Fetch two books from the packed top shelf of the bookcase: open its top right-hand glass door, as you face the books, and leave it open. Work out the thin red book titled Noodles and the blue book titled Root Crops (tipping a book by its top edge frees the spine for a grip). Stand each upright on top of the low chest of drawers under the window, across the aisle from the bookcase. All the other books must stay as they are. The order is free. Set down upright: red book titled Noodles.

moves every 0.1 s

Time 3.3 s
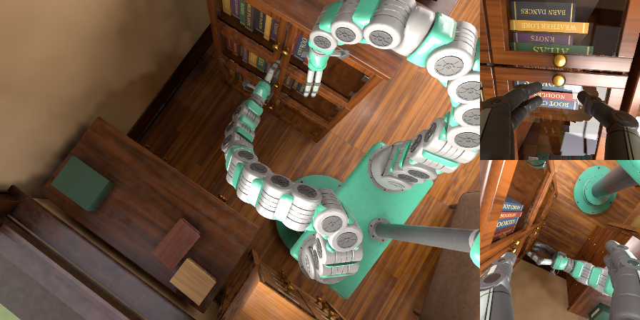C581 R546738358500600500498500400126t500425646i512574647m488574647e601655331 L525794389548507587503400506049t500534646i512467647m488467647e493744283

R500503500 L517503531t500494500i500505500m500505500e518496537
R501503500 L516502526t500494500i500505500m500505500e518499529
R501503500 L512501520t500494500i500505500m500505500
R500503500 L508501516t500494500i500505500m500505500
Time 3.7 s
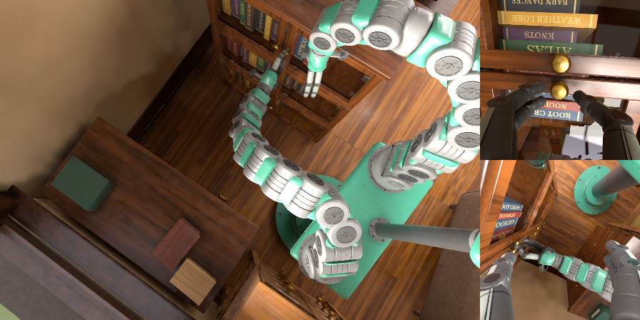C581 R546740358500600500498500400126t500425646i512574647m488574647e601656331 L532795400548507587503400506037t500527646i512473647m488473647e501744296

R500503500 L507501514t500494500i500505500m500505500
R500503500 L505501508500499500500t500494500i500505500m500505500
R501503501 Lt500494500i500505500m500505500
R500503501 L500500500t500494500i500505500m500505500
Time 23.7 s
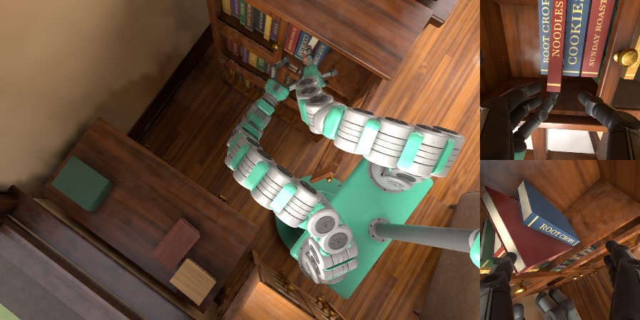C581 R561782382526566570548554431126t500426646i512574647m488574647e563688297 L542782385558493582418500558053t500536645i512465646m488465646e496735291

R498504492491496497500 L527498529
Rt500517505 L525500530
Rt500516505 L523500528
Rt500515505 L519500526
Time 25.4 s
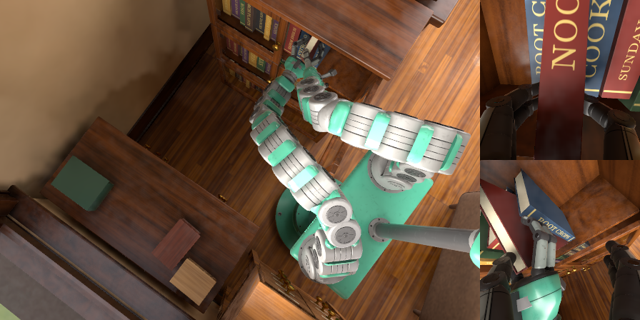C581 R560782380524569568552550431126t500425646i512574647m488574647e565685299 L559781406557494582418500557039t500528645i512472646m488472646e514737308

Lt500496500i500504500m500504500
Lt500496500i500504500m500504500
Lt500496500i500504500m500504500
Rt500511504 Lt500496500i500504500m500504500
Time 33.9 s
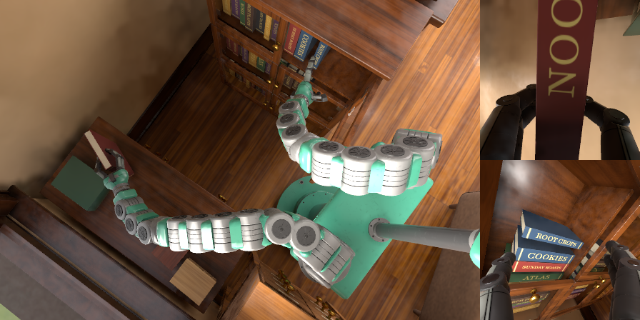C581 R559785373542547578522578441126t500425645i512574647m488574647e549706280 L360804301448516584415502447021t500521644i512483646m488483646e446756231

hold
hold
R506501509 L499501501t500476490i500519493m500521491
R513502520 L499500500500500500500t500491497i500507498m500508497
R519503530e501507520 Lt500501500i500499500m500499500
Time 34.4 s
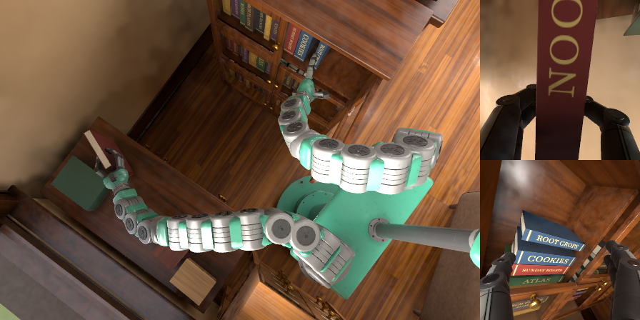C581 R562785377542547578522578441126t500425645i512574647m488574647e549707283 L359804301448516584415502447022t500522645i512483646m488482646e446756232

R522504536e501509524 Lt500501500i500499500m500499500
R523504538e502509527 L501500499t500501500i500498500m500498500
R522504536e502509526 L501498499t500502500i500498500m500498500
R519504530e502509523 L502489496t500506500i500493500m500493500
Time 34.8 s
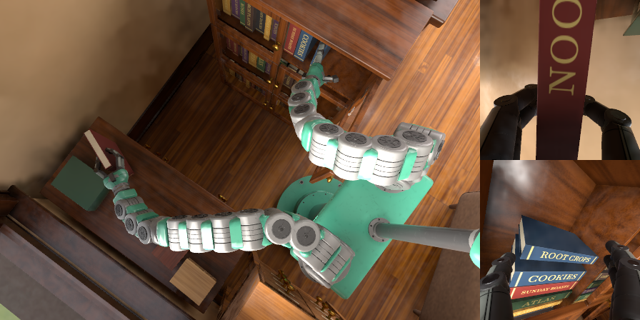C581 R571787393542547578522578441126t500425645i512574647m488574647e549711294 L360803301448516584415502447027t500524645i512480646m488480647e446755231

R516506524e501509518 L505477492t500513500i500487500m500487500
R511508516e500510512 L507468488t500515500i500484500m500483500
R507509510e498511507 L510464488499501500500t500510500i500487500m500487500
R503511505e497512503 L520466495500503500500
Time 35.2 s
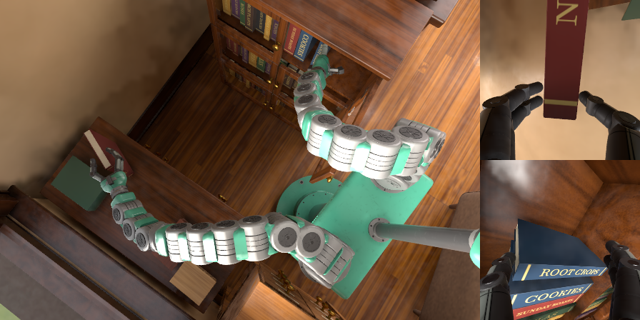C581 R576790401542547578522578441126t500424645i512574647m488574647e549715300 L363791296448516584415501447055t500538645i512466646m488465647e449743224

R501511501e496511501 L531473505501506500500
R500508500e498507501 L541484515502509499500
R500505500t500509504e499501502 L546491520502510500500
R499502497497499499500t500512506e501496501 L550497524502511500500
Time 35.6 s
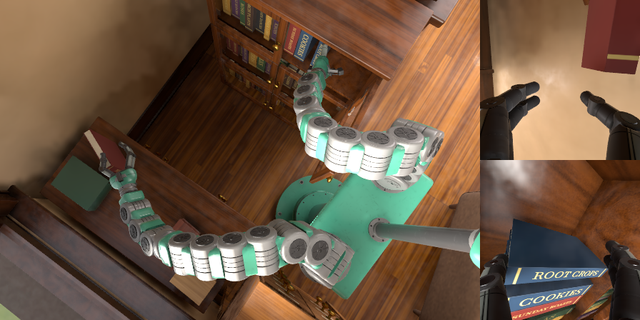C581 R577793401542546579521579443126t500416641i512574647m488574647e548718300 L379783302456514589410502456059t500539645i512463646m488462647e455733218

R497501494496498498500t500514507 L550498524502511500500
R496500492495497498500t500515507 L550499524502512500500
R495499490495496497500t500517508 L549500523502512500500
R495499489495496497500t500519508 L550503523502512499500
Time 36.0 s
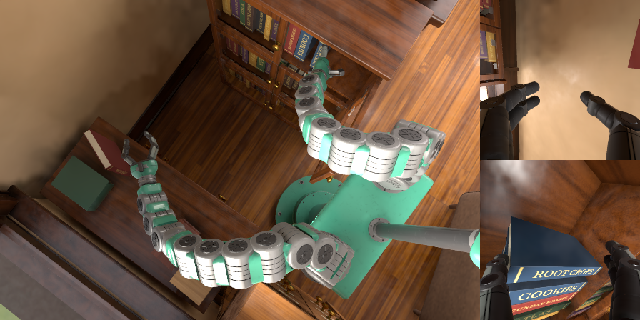C581 R576792399541548578524576440126t500417642i512574647m488574647e549715298 L398781311469511594405503468059t500539645i512462646m488462647e459731217

R494500489494496497500t500520508 L549503523502511499500
R494500488494495497500t500521508 L549503523502512500500
R493500487493495497500t500522508 L549504523502512500500
R493500486492495497500t500523507 L548504522502511500500
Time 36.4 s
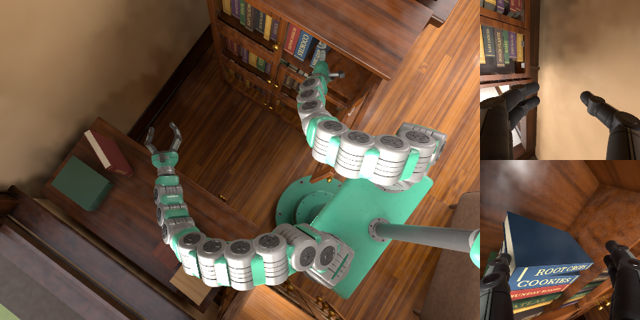C581 R574790393537552577530572437126t500419643i512574647m488574647e552709295 L422782322486508599401504486059t500539645i512462646m488462647e461732220

R493500484491494496500t500524507 L549503523502512500500
R493501484490493496500t500524507 L550503523502512500500e502500518
R494502484489493496500t500524507 L549503522502511500500e502501520
R495502484489494496500 L549503522502511500500
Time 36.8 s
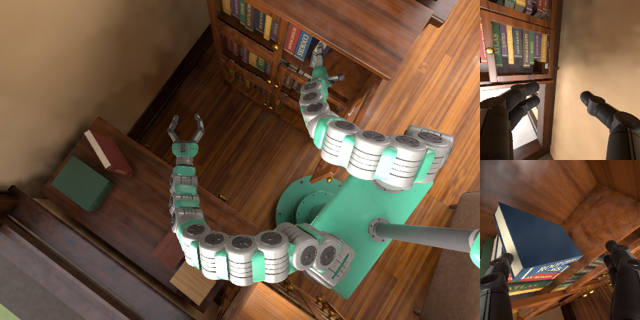C581 R571788387532558575539564434126t500422644i512574647m488574647e557701292 L444783333502505600400504502059t500539645i512462646m488462647e463732226

R495503484488494496500t500524507 L549504523502512500500
R495504485488494496500 L549504523502512500500
R495504486488494497500 L549503523502511500500
R496505488489495497500t500523507 L549502523503511500500
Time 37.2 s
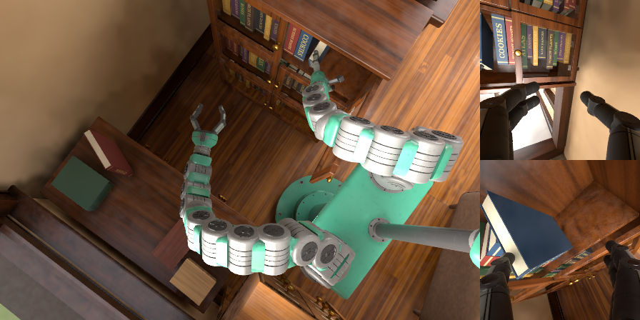C581 R568788380527565571548555431126t500424645i512574647m488574647e563693293 L466784343518502598402504518059t500539645i512462646m488462647e465734236

R497505490490496497500 L548502523503511500500
R499505494t500522506 L548502523502511500500
R501506499495499498500t500521506 L549503523502511501500
L549503522502510501500
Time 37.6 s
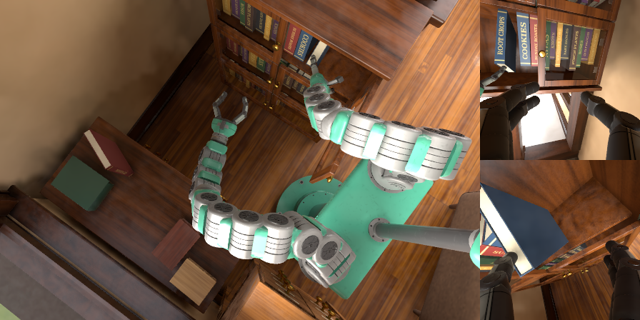C581 R567787377524568569552551431126t500427646i512574647m488574647e566689294 L487785353534499594406502534059t500539645i512462646m488462647e469736249

Rt500519505 L549503522502510500500
L548502522502510499500
Rt500518505 L548502522502509500500
L547502521502508500500
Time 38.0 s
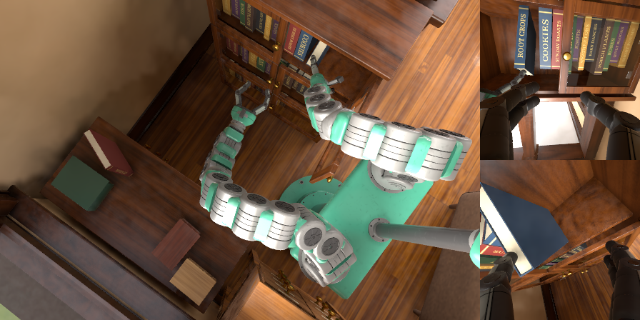C581 R567787377523568569552551432126t500427646i512574647m488574647e566689294 L509786363547496588412501547059t500539645i512462646m488462647e475737264

Rt500517505 L547502520501507500500
L546502519501506500500
Rt500516505 L546501519501505500500
L545501518501504499500
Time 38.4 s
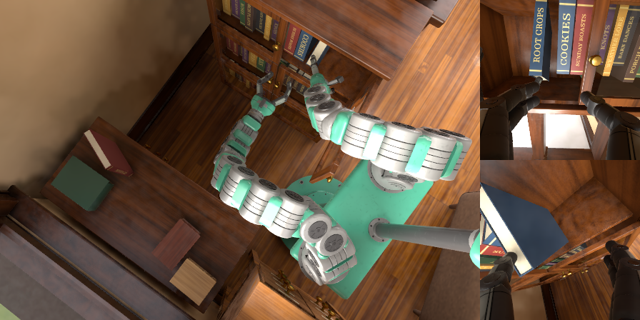C581 R567787377524568569552551432126t500427646i512574647m488574647e566689294 L529786372555494583417500555059t500539645i512462646m488462647e484739277

Rt500516505 L545500518501503499500
Rt500516505 L543500520
L539500523500502500500
Rt500516505 L534500525e528499529
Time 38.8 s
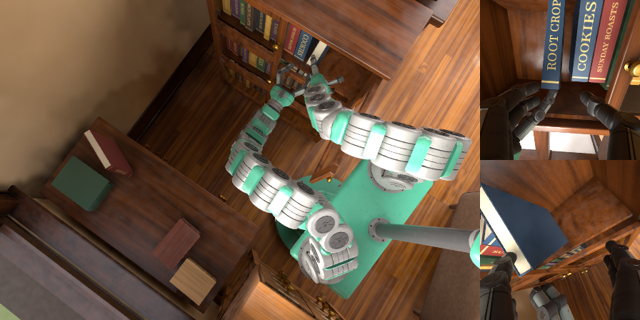C581 R567788377524569569552551431126t500426646i512574647m488574647e566689294 L548787381558493581419500558059t500539645i512462646m488462647e495740288

Rt500515505 L529499527
L526499529
L523499529
L520500526
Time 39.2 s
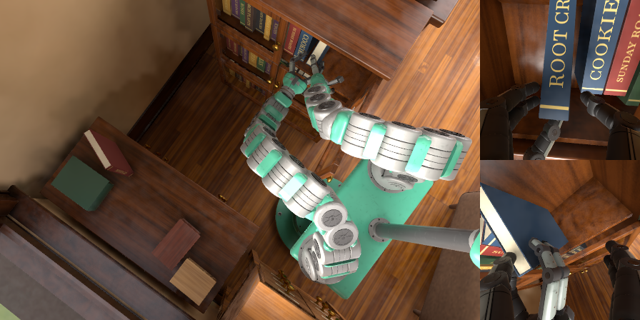C581 R567788377524569569552551431126t500426646i512574647m488574647e566689294 L559786393559493581419500559059t500539645i512462646m488462647e507740300

L518500523
Rt500515505 L513499519
L509499514
Rt500515504 L505500507
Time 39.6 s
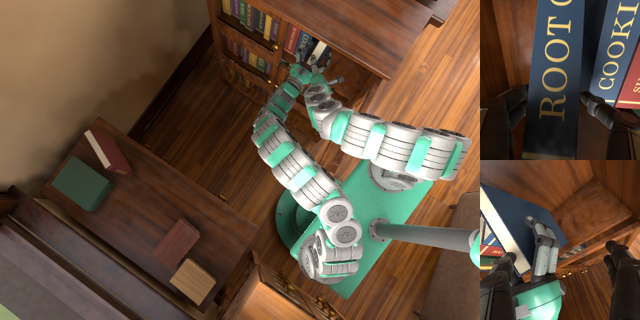C581 R567788377524569569552551431126t500425646i512574647m488574647e566689294 L565786402559493581419500559059t500539645i512462646m488462647e515741307

L502501502
Rt500514504
hold
Lt500497501i500503501
Lt500495501i500505501
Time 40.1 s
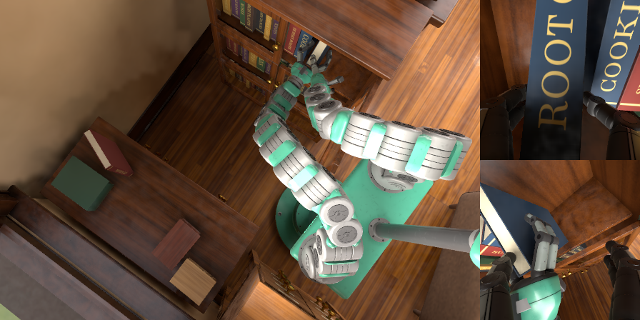C581 R567788377524569569552551431126t500425645i512574647m488574647e566689294 L566786402558493581419500558059t500538645i512463646m488462647e516741308

Lt500495500i500505500
Lt500495500i500505500
Lt500494500i500506500
Lt500495500i500505500
